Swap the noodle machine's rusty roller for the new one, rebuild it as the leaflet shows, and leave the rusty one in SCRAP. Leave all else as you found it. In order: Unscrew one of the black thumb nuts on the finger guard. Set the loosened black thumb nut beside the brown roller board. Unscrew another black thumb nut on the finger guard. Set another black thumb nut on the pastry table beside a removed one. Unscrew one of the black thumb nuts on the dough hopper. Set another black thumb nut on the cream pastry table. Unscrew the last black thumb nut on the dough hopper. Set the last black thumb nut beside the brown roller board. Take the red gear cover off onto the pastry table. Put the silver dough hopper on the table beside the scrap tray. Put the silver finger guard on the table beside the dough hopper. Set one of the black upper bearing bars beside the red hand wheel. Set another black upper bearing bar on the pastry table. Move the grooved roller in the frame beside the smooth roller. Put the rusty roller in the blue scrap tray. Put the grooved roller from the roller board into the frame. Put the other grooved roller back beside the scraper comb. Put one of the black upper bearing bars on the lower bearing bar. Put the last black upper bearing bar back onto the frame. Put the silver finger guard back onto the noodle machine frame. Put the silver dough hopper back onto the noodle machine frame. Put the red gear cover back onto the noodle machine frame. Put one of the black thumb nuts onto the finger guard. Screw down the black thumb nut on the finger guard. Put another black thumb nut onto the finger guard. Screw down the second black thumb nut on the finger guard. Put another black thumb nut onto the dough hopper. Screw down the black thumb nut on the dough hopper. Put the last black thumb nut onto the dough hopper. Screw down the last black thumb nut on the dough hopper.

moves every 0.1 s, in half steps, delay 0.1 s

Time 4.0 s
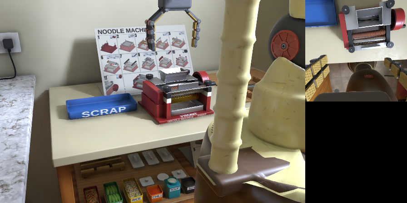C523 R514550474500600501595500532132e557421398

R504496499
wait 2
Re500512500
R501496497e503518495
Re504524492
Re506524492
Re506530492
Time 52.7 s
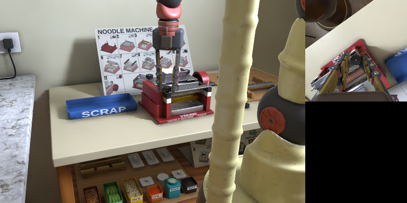C523 R510579472500600500404500529034e558457395

R503496497501620497500
R502496499499620498500
R502498499500620500500
R502498499502620499500
R503498497501620497500
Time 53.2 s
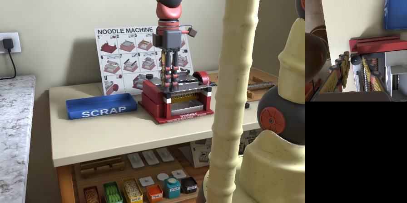C523 R510579472500600500477500597034e558457395

R502496499500620500500
R502496499500620500500
R504496499500620500500
R504496499499620498500
R504498499499620498500
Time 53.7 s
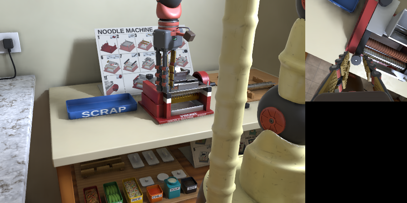C523 R510579472500600500579500561034e558457395

R502498499502620499500
R501498497502620499500
R501496497500620500500
R502496499500620500500
R504498499500620500500
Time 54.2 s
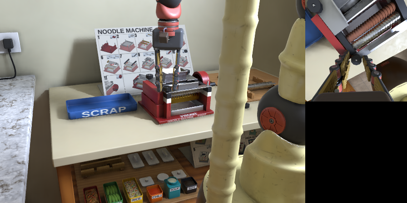C523 R510579472500600500596500473034e558457395

R504498499499620498500
R503496497499620498500
R502496499501620497500
R502496499502620499500
R502498499502620499487
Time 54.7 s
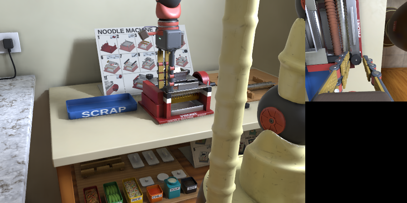C523 R510579472501600500525500403034e558457395

R503498497500620500500
R503498497500612500500
R502496499500574500500
R502496499
hold
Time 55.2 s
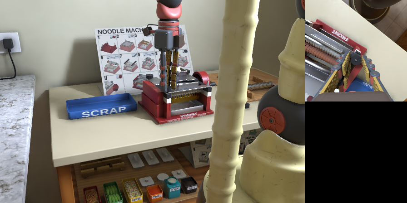C523 R510579472500600499444499417026e558457395

hold
hold
hold
R504496499500454500500
R504496499500408500500
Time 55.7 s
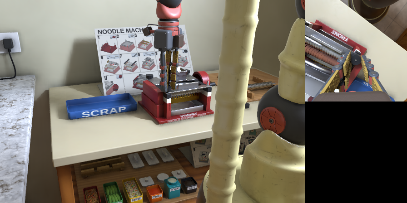C523 R510579472500600499446499416026e558457395

R504496499501382502500
R502496499501380502500
R502496499501380502500
R503496501501380502500
R503496501499380503500
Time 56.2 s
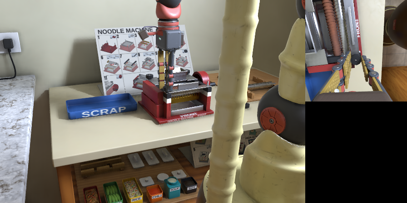C523 R510579471501600500551500414026e558457395

R503496501499380503500
R503496501501380502500
R502496499501380502500
R502496499501380502500
R500496500501380502500
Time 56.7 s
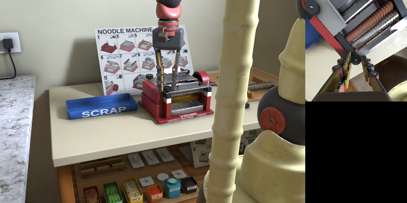C523 R510578471501600500599499490026e558457395

R500496500501380502500
R500496500499380503500
R500496500499380503500
R500496500499380503500
R502496499499380503500
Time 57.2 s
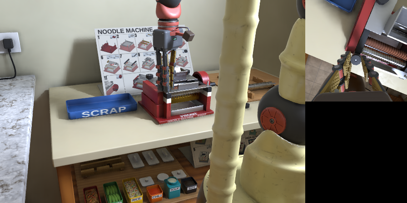C523 R510578472501600500559499580026e558457395

R502496499499380503500
R502496499499380503500
R501496497499380503500
R501496497499380503500
R501496497499380503500
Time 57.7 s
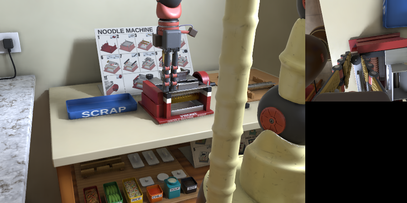C523 R510578472500600500461500592026e558457394

R501496497499380503500
R501496497499380503515
R501496497501380502508
R501496497501386502500
R502496499500426500500
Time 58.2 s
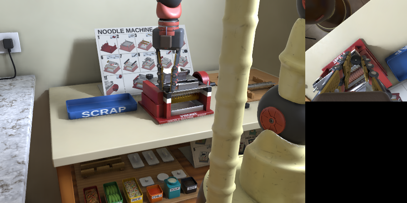C523 R510578472500600500401500513026e558457394

R504496499498476501500
R504498499500540500500
R504498499500590500500
R502498499502616499500
R502496499502620499500
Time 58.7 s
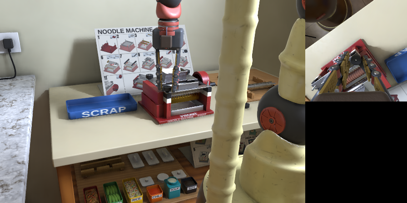C523 R510578472500600500405500530034e558457395

R503496497502620499500
R503496497500620500500
R502498499500620500500
R503498501500620500500
R502498499499620498500
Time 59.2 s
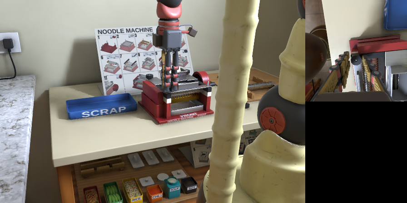C523 R510578472500600500477500597034e559457394

R504496499499620498500
R504496499501620497500
R504496499502620499500
R501498497502620499500
R501496497500620500500
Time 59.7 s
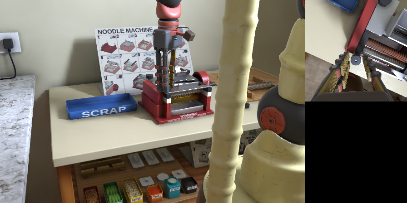C523 R510578472500600501579499561034e559457394

R502496499500620500500
R502496499500620500500
R504498499500620500500
R503498497499620498500
R504498499499620498500
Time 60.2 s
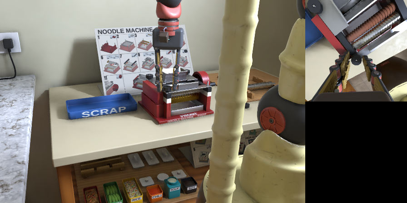C523 R510578472500600500596500473034e558457394

R502496499502620499500
R502496499502620499500
R501496497502620499500
R501498497500620500500
R502498499500620500487
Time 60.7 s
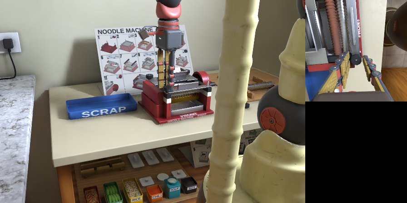C523 R510578472500600500515500401034e558457395

R504496499500620500500
R504496499499612498500
R503496497500572500500
R502498499500530500500
hold
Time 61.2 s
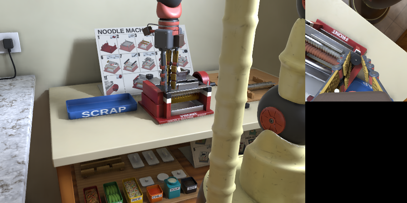C523 R510578472500600499445499416026e558457395

hold
hold
hold
R502498499500454500500
R502498499500408500500
R502498499501382502500
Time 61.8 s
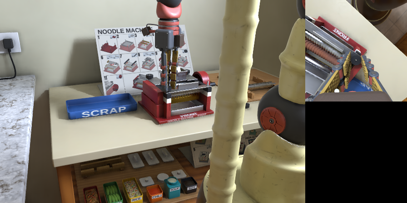C523 R510578472500600499461499408026e558457395

R502498499501380502500
R502498499501380502500
R502498499499380503500
R502498499499380503500
R502498499499380503500
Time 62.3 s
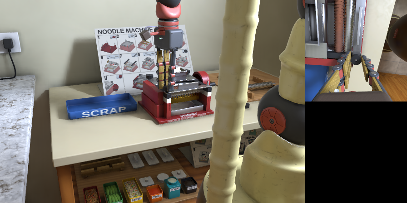C523 R510578472501600500560500420026e558457395

R502498499501380502500
R502498499499380503500
R502498499499380503500
R502498499499380503500
R502498499501380502500
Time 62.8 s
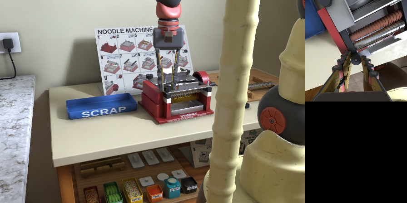C523 R510578472501600500599499510026e558458395

R502496499501380502500
R502498499499380503500
R502498499499380503500
R502498499499380503500
R502496499499380503500
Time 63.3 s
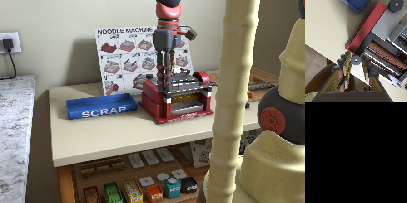C523 R510578472501600500542499591026e558457394

R502496499499380503500
R502496499499380503500
R502496499499380503500
R502496499499380503500
R502496499499380503500
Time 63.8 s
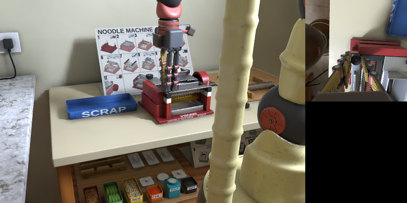C523 R510578472500600500443500582026e559457394

R502496499501380502515
R502496499501380502508
R502496499501386502500
R502496499501426502500
R502496499500476500500
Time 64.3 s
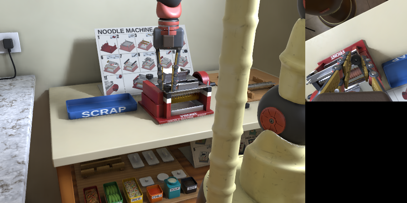C523 R510578472500600500400500496027e558458394

R504498499500540500500
R504498499500588500500
R503498497500616500500
R501496497502620499500
R502498499501620497500
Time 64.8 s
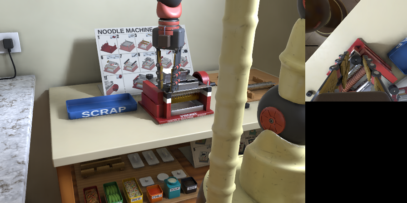C523 R510578472500600500413500549034e559457394

R502498499499620498500
R502498499500620500500
R504496499502620499500
R504496499502620499500
R503496497500620500500
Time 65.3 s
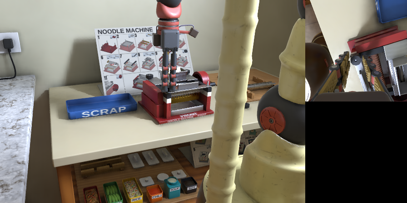C523 R510578472500600500497500600034e559457394

R502498499500620500500
R502498499499620498500
R502496499499620498500
R501496497500620500500
R504496499502620499500
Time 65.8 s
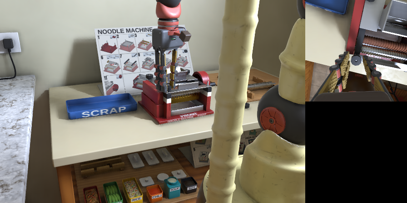C523 R510578472500600500590500544034e558457394

R504498499502620499500
R504496499500620500500
R501496497500620500500
R502496499499620498500
R502498499499620498500
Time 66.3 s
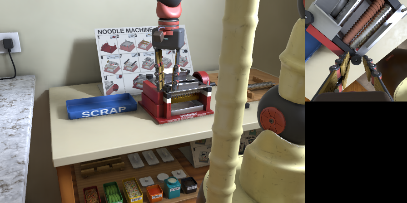C523 R510578472500600500589500454034e559457394

R504498499500620500500
R503498497502620499500
R503496497502620499500
R501496497502620499487
R502496499500620500500
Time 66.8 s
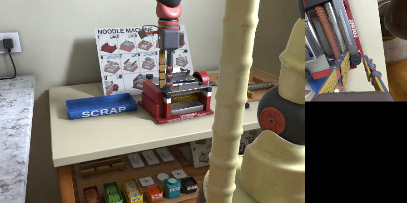C523 R510578472500600500505500400034e558458394

R502498499500612500500
R502498499500574500500
hold
hold
R504496499500500500500
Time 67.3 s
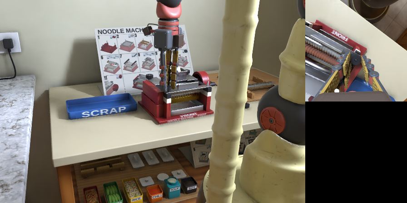C523 R510578472500600500444500417026e558458394

hold
hold
hold
R504496499500454500500
R504496499500408500500
R504496499500380500500
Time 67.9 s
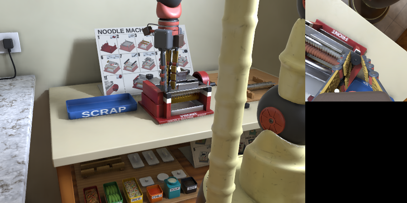C523 R510578472500600500452500412026e558458394

R504496499501378502500
R504496501501378502500
R503496501499380503500
R503496501500380500500
R503496501500378500500
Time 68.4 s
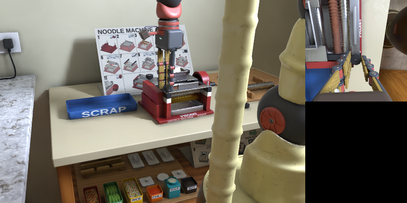C523 R510578471500600500550500414026e559458394

R503496501500378500500
R503496501501378502500
R503496501501378502500
R501496502499378503500
R501496502499378503500
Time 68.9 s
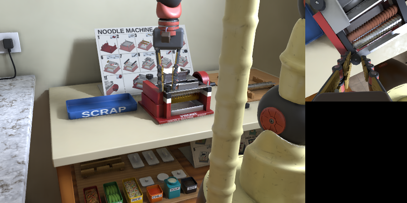C523 R510578471500600500600500500026e559458394

R500496500501378502500
R500496500501380502500
R500496500501380502500
R500496500499378503500
R500496500499378503500
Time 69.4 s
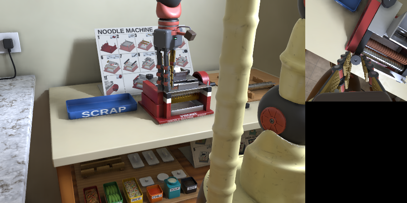C523 R510578472501600500542499591026e558458394

R500496500499378503500
R501496497499378503500
R501496497499378503500
R501496497499380503500
R501496497499380503500
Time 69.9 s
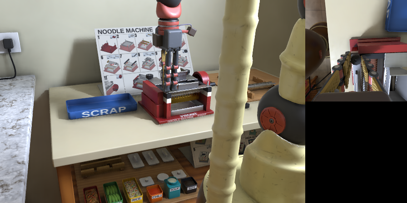C523 R510578472500600500451500587026e559458394

R501496497499380503515
R501496497499380503508
R501496497499388503500
R503496497501426502500
R504496499500476500500
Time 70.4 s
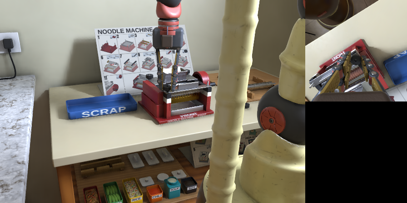C523 R510578472500600500400500496029e559458394

R504496499500540500500
R502496499500590500500
R502496499502616499500
R502496499502620499500
R502498499500620500500
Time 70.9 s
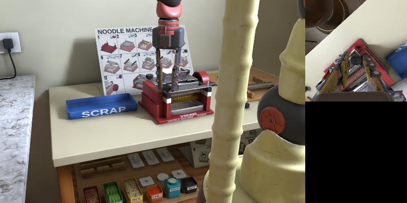C523 R510578472500600500413500549034e559457394

R504498499500620500500
R504498499499620498500
R502496499499620498500
R502496499499620498500
R502496499502620499500
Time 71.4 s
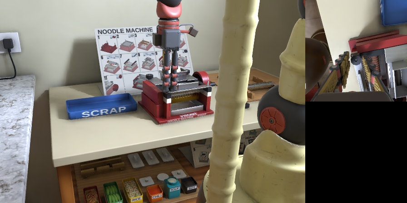C523 R510578472500600500487500599034e559458394

R504498499502620499500
R503498497502620499500
R503498497500620500500
R502496499500620500500
R502496499499620498500
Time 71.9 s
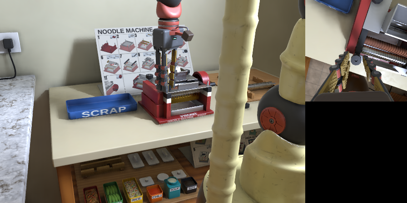C523 R510578471500600501579500561034e559458394

R502496499499620498500
R502498499500620500500
R504496499502620499500
R503496497502620499500
R501496497500620500500
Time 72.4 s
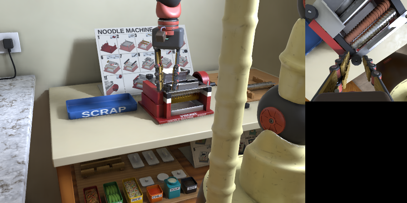C523 R510578472500600500593500463034e558458394

R502498499500620500500
R502498499500620500500
R504496499501618497500
R503496497501618497487
R502496499500620500500
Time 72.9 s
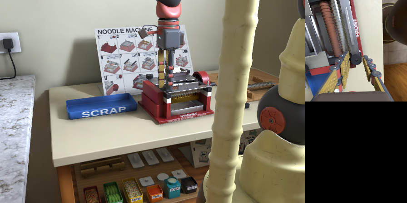C523 R510578472500600500515500401034e558458394

R502498499500614500500
R502498499500574500500
R504496499502530499500
hold
R504496499
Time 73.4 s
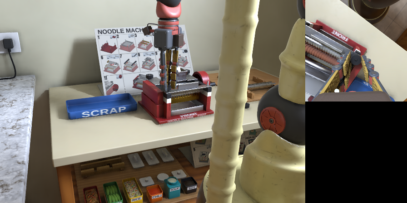C523 R510578472500600500444500417026e559458394

hold
R502496499500500500500
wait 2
R504496499500454500500
R504496499501408502500
R504496499501382502500
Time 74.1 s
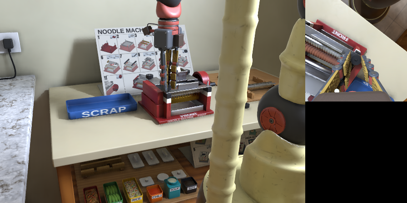C523 R510578472500600500461500408026e559458394

R504496499501380502500
R502496499500380500500
R502496499498380501500
R502496499498380501500
R503496501499380503500
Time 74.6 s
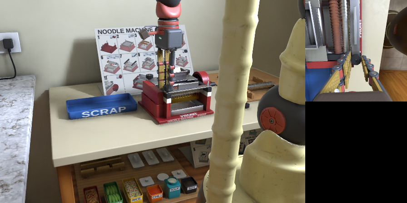C523 R510578471501600500551500414026e559458394

R503496501501380502500
R503496501501380502500
R502496499501380502500
R502496499501380502500
R502496499499380503500
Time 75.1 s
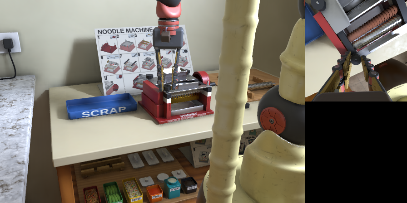C523 R510578471501600500599499510026e559458394

R502496499499380503500
R500496500499380503500
R500496500501380502500
R500496500499380503500
R500496500499380503500
